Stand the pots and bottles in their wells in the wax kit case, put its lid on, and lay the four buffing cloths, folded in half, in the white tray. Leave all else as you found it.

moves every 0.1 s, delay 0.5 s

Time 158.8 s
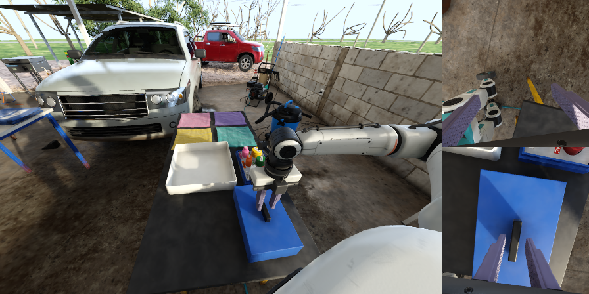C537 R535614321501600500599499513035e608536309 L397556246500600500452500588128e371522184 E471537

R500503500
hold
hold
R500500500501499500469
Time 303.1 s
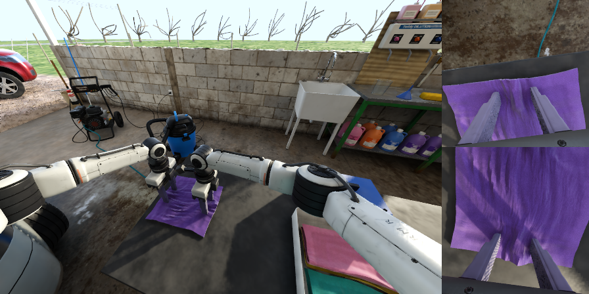C537 R484637337500600500529500596054e546557299 L441638351500600501529499596054e399553290 E500537

R500502500
R500502500
R500503501
hold
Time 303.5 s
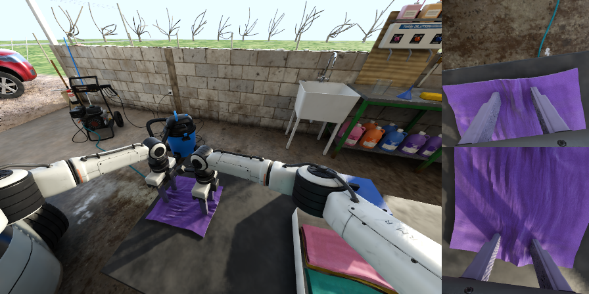C537 R484638337500600500529500596054e546557298 L441638350500600500529500596054e399552290 E500537

hold
hold
R500503500500500500493 L500504500500500500493
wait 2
R500504500 L500503500499500500504
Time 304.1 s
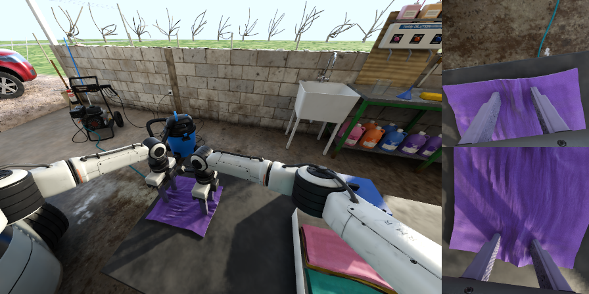C537 R484638337500600500529500596054e546558298 L441638350500600501529499596054e399553290 E500537

hold
L500504500500500500500
R500503500500500500494 L500504500500500500493
hold
R500504501
L499503500500500500504
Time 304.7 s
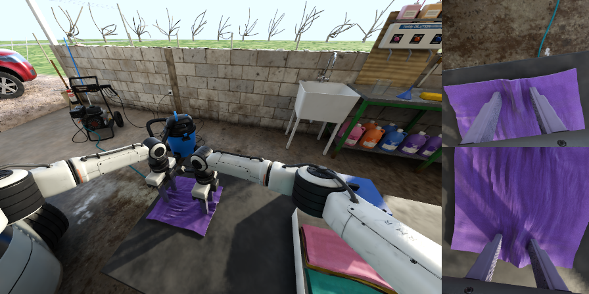C537 R484638337500600500529500596048e546558298 L441638351500600500529500596048e400553290 E500537

hold
L499504500
R500504500500500500493 L499504500500500500494
hold
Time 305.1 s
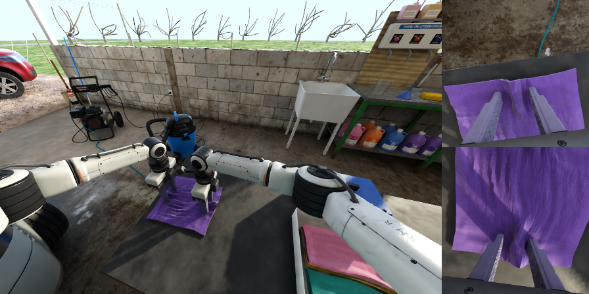C537 R484638337500600500529500596043e546558298 L441638351500600500529500596048e400553290 E500537

hold
R500504501499500500504
R500504501499500500504 L499504500499500500493
R500505500
hold
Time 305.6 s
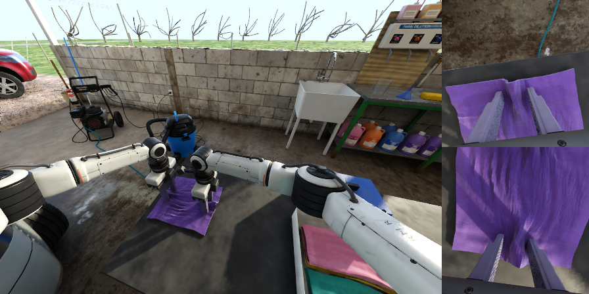C537 R484638337500600500529500596043e546558298 L441638351500600501529499596041e399553290 E500537

hold
hold
hold
R500504500500500500492 L500504500500500500494
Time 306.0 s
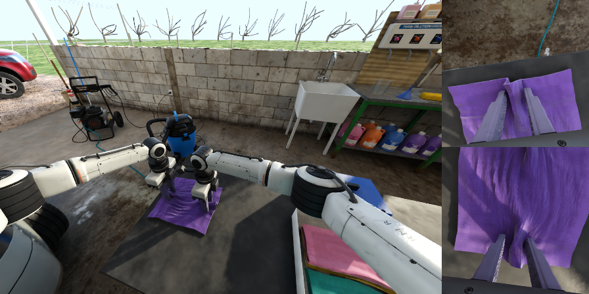C537 R484638337500600499529501596037e546558298 L441638351501600500529500596032e400553290 E500537

hold
hold
R501505500
R500501501 L500501501
hold
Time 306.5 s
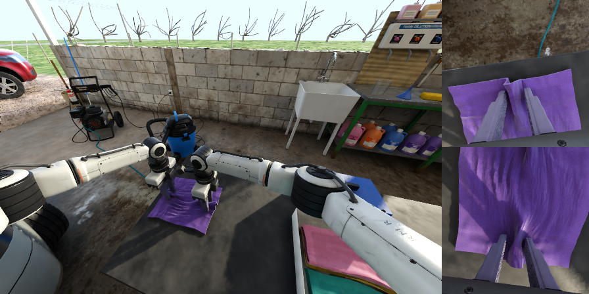C537 R483638338500600500529500596027e546558298 L441638351501600500529500596032e400553290 E500537

hold
hold
hold
R500502500500500500494 L500502500500500500493
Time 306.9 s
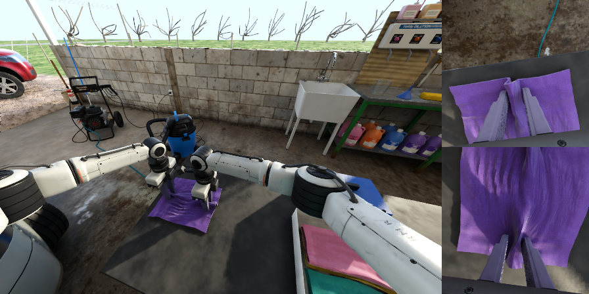C537 R483638338500600500529500596026e546558299 L441638351501600500529499596027e400553290 E500537

hold
hold
L500502500500500500504
R500503500 L500503500
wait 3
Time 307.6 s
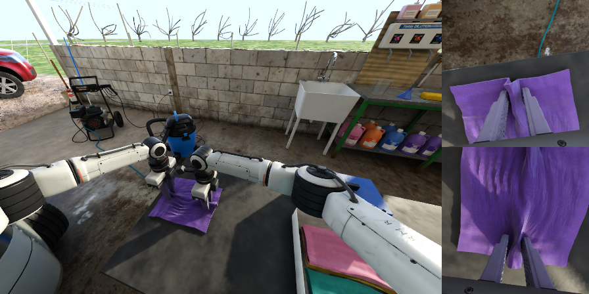C537 R484638337500600500529500596025e546558298 L441638351500600500529500596026e400553290 E500537

R500503500500500500493 L499503500500500500493
hold
hold
L500503500500500500504
hold
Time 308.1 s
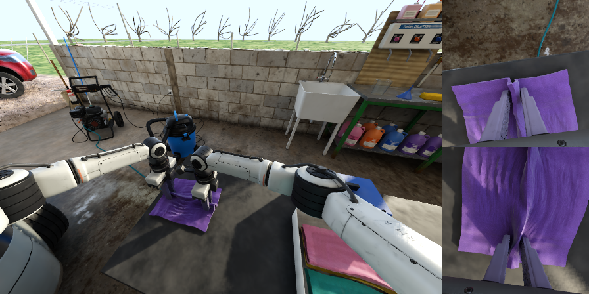C537 R483638338500600500529500596020e546558298 L441638351500600500529499596020e400553290 E500537

R500504500
R500504500500500500494 L499503500499500500494
R500503500
hold
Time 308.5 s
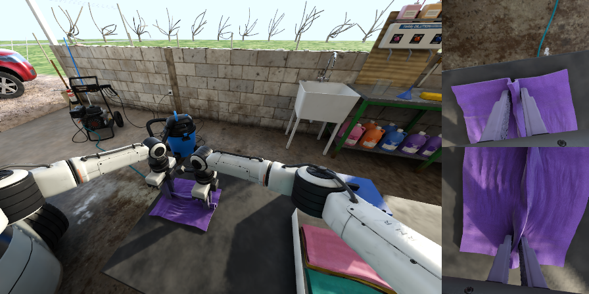C537 R483638338500600500529500596014e546558298 L441638351501600501529499596014e400553290 E500537

L500503500500500500504
hold
hold
R500503500499500500495 L499503500500500500495
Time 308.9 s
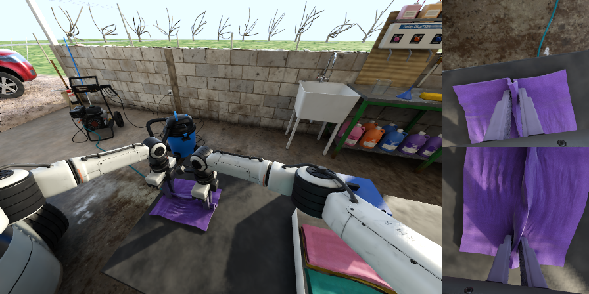C537 R483638338500600500529500596009e546558298 L441638351501600500529500596014e400553290 E500537

R500504500499500500495
R500504500500500500500
R500503500
hold
hold
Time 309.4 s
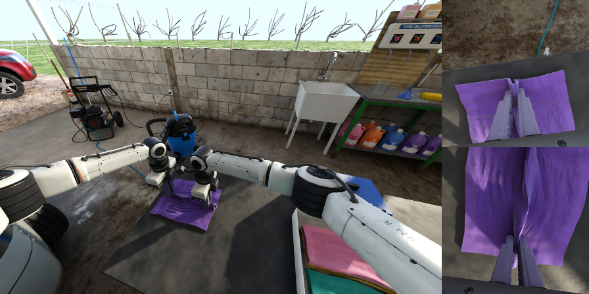C537 R483638338500600500529500596006e546558298 L441638351501600501529499596009e400553290 E500537

hold
hold
hold
hold
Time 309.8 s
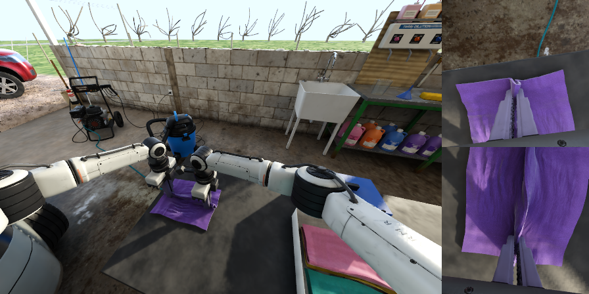C537 R483638338500600500529500596006e546558298 L441638351501600501530499596005e400553290 E500537

R500498500500501500500 L500499500
R500493500 L500494499
R500487500500501500500 L500488500
R500481500 L500481500
R501476500 L500476500
R500473500 L499474500
R500472500 L500472500
R500473500 L500472500
R500473499 L500473499
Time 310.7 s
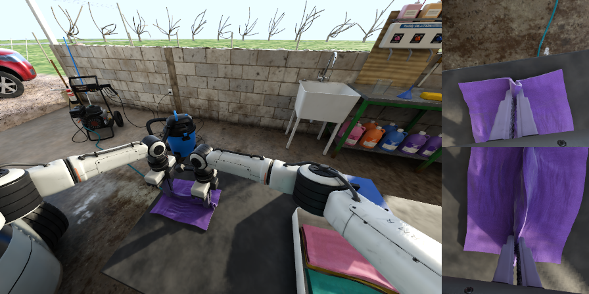C537 R483634337500600501530499595006e548555299 L441634350501600501530499596005e398550290 E500537

R501473498 L500473498
R501474496e504485503 L501474496e497486500
R501477493e504485503 L501477493
R503479488 L502479488
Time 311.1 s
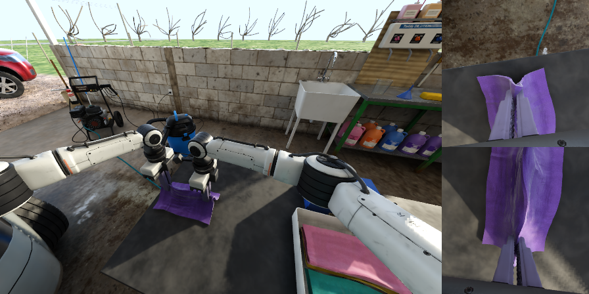C537 R484622337500600501530499595006e549550301 L441622350501600501530499596005e397546290 E500537

R504482484 L503481484
R504483480 L504484480
R504484478 L504485478
R505485477 L504485478
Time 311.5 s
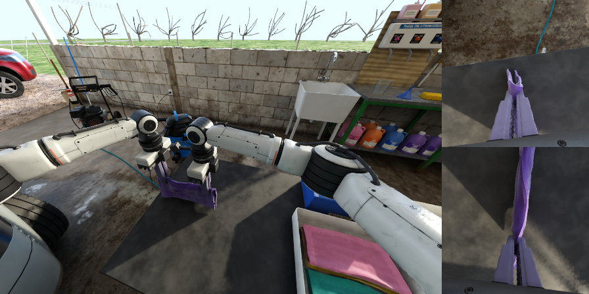C537 R484610336500600501530499595006e551544302 L441610349501600501529499596005e395540289 E500537

R505485477 L505485478
R505485477 L505485477499500501500
R505486478 L504485477
R504487480 L504487480
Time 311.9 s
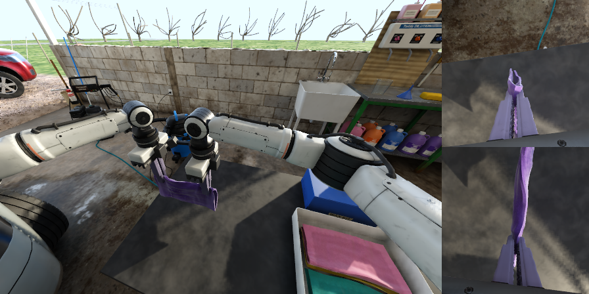C537 R485602328500600501530499595006e556541302 L443602342501600501529499596005e390537286 E500537

R503489483 L503489484
R503492488e503491501 L502492487e496494498
R502494492e503490500 L502494491e496494496
R501497495e502495500
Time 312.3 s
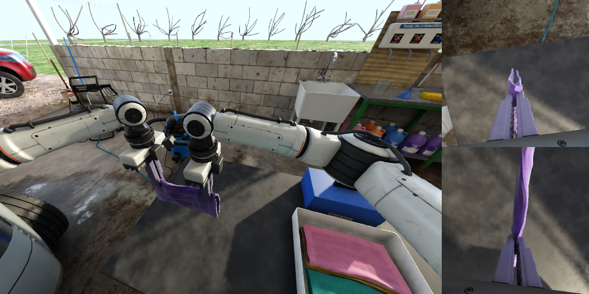C537 R488595318500600501530499595006e561540302 L445596332500600501529499596005e387535283 E500537

Re501498500
L500501500
hold
hold
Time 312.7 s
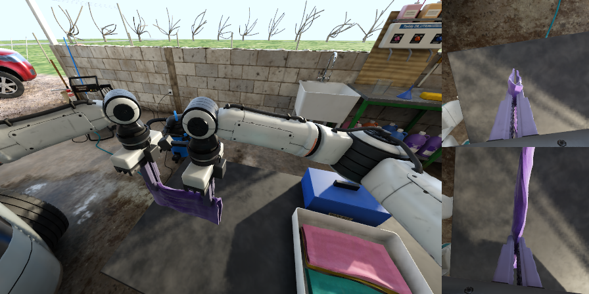C537 R489591312500600501530499595006e562536303 L446591325500600501529499596005e385533282 E500537

hold
hold
hold
hold
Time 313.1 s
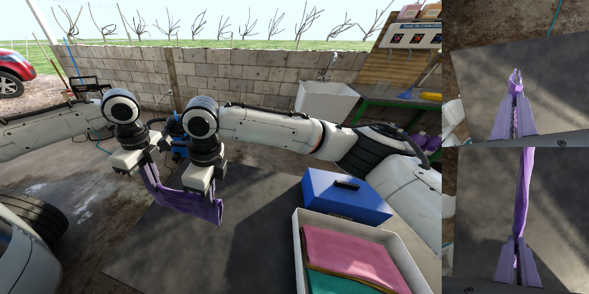C537 R489591311500600500530500595006e563536302 L446591324500600500529500596005e385533282 E500537

hold
B500500497
B500500488
B500500475
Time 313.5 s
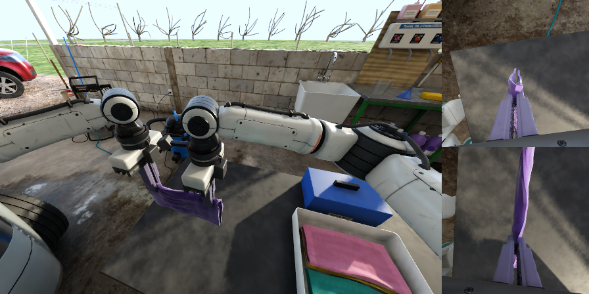C537 R489591311500600500530500595006e563536302 L446591324500600500529500596005e385533282 E500537

B500500461
L502500500 B500500448
R501500500 B500500439
B500500433
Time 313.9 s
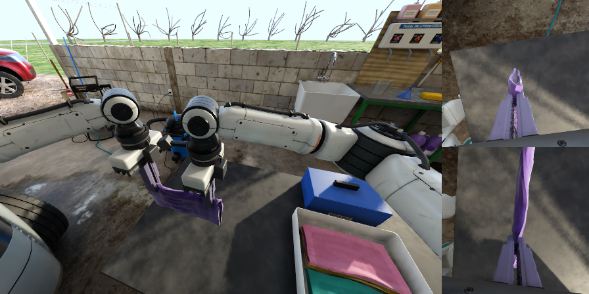C537 R489591311500600500530500595006e563536302 L446591324500600500529500596005e386533283 E500537

R501500500 B500500429
B500500428
B500500430
B500500435
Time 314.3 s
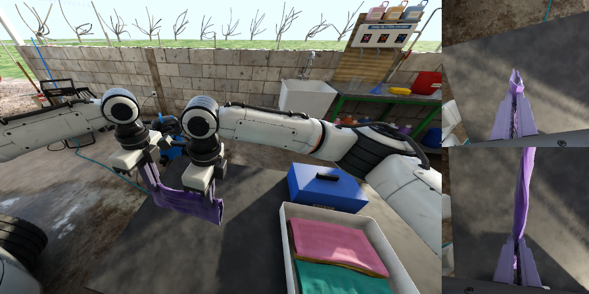C537 R489591311500600500530500595006e565536301 L447591324500600500529500596005e387533285 E500537

B500500443
B500500454
R499500500 B500500466
L499500500 B500500480
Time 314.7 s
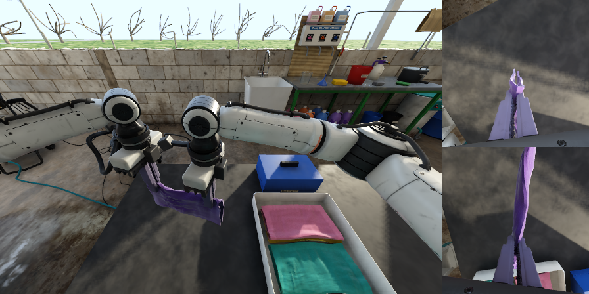C537 R489591311500600500530500595005e565536301 L447591324500600500529500596005e387533285 E500537

hold
R499500500 L498500500
hold
hold
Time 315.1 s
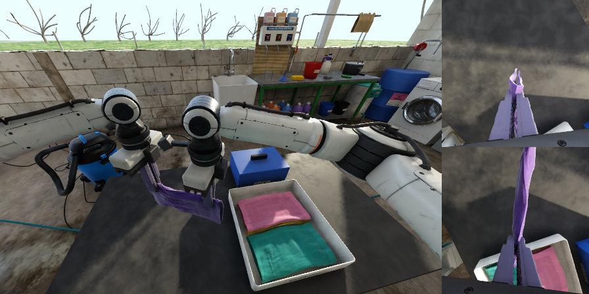C537 R489591311500600500530500595005e564536302 L446591324500600500529500596005e386533283 E500537

hold
hold
hold
hold
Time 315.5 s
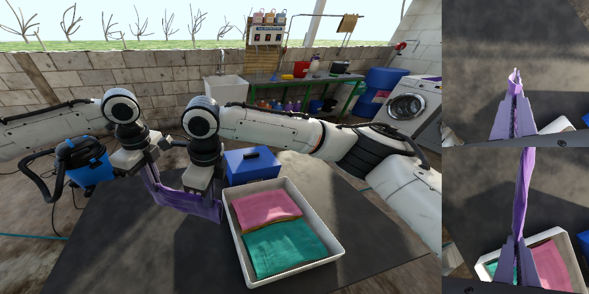C537 R489591311500600500530500595005e563536303 L446591324500600500529500596005e385533282 E500537

hold
hold
hold
hold
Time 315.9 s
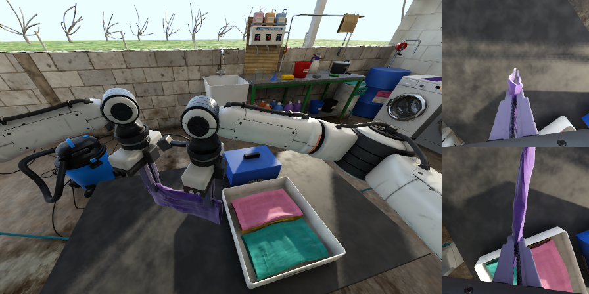C537 R489591311500600500530500595005e563536303 L446591324500600500529500596005e385533282 E500537

hold
hold
hold
hold
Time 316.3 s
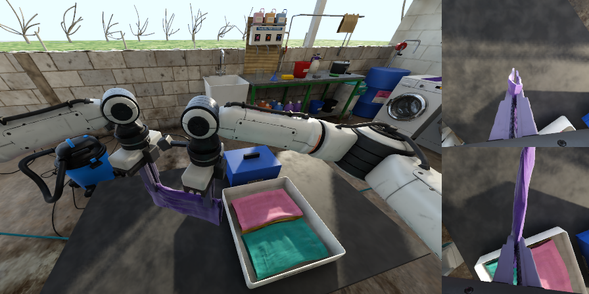C537 R489591311500600500530500595005e563536303 L446591324500600500529500596005e385533282 E500537

R505500500500499500500 L504500499500499500500
R510500501500497500500 L509499497500498500500
R516500502501496500500 L515499495501497500500
R521500502501495500500 L519500494501495500500
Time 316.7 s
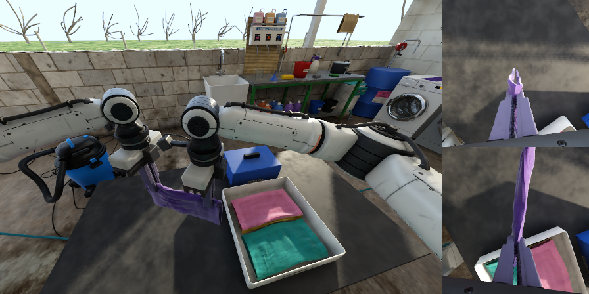C537 R489591311500600500530500595005e563536303 L446591324500600500529500596005e385533282 E500537

R527500502501494500500 L524500493501493499500
R530500503501493499500 L528500492501493499500
R531500503501492499500 L529500491501493500500
R531500503501492499500 L529500491501492500500
